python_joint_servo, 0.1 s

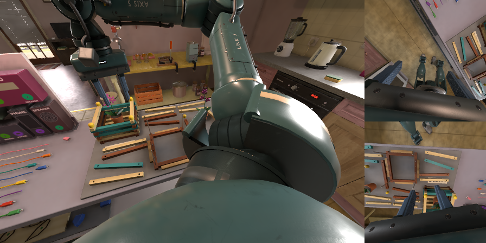R joints 137 51 -117 108 -60 92 -104, 404 -240 316, 0 0 -100, 43 90 0, 46. L joints 144 37 -112 99 -47 97 -124, 385 160 405, 0 0 -100, 0 -100 0, 110. Torso joints 430. Base. Head -59 43. Camera 72 -71 513, 38 -63 -68, -86 -52 0
right.servo_j([2.389, 0.890, -2.048, 1.877, -1.048, 1.613, -1.822])
right.gripper.move(0.046)
left.servo_j([2.516, 0.638, -1.953, 1.722, -0.819, 1.699, -2.157])
left.gripper.move(0.110)
torso.move(0.430)
base.move(0.000, 0.000, 0.000)
head.move(-1.026, 0.750)

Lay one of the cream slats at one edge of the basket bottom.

right.servo_j([2.369, 0.934, -2.099, 1.869, -1.103, 1.578, -1.717])
right.gripper.move(0.036)
left.servo_j([2.515, 0.638, -1.954, 1.722, -0.820, 1.698, -2.157])
